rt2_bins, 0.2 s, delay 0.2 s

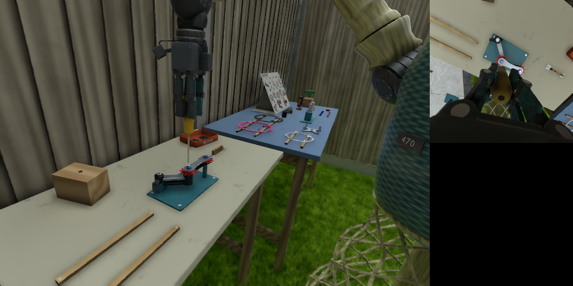R 663 -114 242, 0 0 -100, -35 -94 0, 25. Camera 609 415 369, -2 -93 -38, -100 0 6

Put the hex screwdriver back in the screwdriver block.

0 133 128 131 128 128 179 255
